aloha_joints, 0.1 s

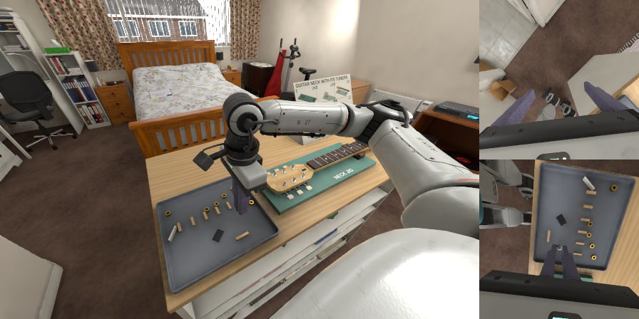R joints 87 52 -79 123 -86 98 -14, 371 -196 92, 0 1 -100, 100 -8 0, 14. L joints 120 59 -103 99 -72 101 -92, 439 322 202, 0 0 -100, 74 -68 0, 128. Torso joints 367. Base. Camera 142 -47 468, 66 -42 -62, -54 -84 0
[2.103, 1.030, -1.792, 1.731, -1.260, 1.765, -1.611, 1.00, 1.521, 0.904, -1.374, 2.147, -1.509, 1.712, -0.245, 0.11, 0.367, 0.000, 0.000, 0.000]

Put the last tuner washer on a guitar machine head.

[2.103, 1.030, -1.792, 1.732, -1.261, 1.765, -1.610, 1.00, 1.504, 1.055, -1.356, 2.119, -1.517, 1.722, -0.422, 0.10, 0.367, 0.000, 0.000, 0.000]
